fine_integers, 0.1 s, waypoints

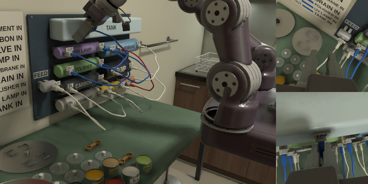R 675 -4 1287, 62 -20 -76, -4 -97 22, 11. L 551 200 1278, 60 27 -75, 42 -91 1, 21. Base. Camera -68 844 1398, 48 -81 -32, -85 -53 6
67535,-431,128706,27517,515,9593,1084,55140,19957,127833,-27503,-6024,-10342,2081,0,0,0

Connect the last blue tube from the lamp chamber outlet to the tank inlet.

67422,-488,128663,27513,824,9995,0,55664,20001,127576,-27491,-6016,-10355,2148,0,30,1
